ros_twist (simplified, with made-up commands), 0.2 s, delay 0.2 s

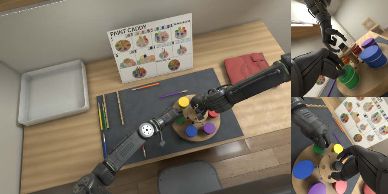R 408 -66 134, -26 -9 -96, 92 27 -28, 41, tips 12 12 104, 20 65 105, 5 66 106, -8 34 53, -18 33 47. L 416 17 85, 21 -53 -82, -31 76 -57, 4, tips 13 -32 103, 20 -48 105, 5 -48 105, -8 -34 55, -18 -33 50. Base. Camera 195 154 894, 40 0 -91, -22 -97 -9

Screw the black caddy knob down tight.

right_twist: {linear: {x: -0.005, y: 0.001, z: 0.000}, angular: {x: -0.02, y: 0.03, z: 2.15}}
right_gripper: {position: 0.041}
right_thumb: {thumb_x: 0.000, thumb_y: 0.000, thumb_z: 0.000}
right_index: {index_x: 0.000, index_y: 0.000, index_z: 0.000}
right_middle: {middle_x: 0.000, middle_y: 0.000, middle_z: 0.000}
right_ring: {ring_x: 0.000, ring_y: 0.001, ring_z: 0.005}
right_little: {little_x: 0.000, little_y: 0.000, little_z: 0.000}
left_twist: {linear: {x: 0.000, y: 0.000, z: 0.000}, angular: {x: 0.00, y: 0.00, z: 0.00}}
left_gripper: {position: 0.028}
left_thumb: {thumb_x: -0.001, thumb_y: -0.007, thumb_z: 0.000}
left_index: {index_x: 0.000, index_y: 0.000, index_z: 0.000}
left_middle: {middle_x: 0.000, middle_y: 0.000, middle_z: 0.000}
left_ring: {ring_x: 0.000, ring_y: 0.000, ring_z: 0.000}
left_little: {little_x: 0.000, little_y: 0.000, little_z: 0.000}
cmd_vel: {linear: {x: 0.000, y: 0.000}, angular: {z: 0.00}}
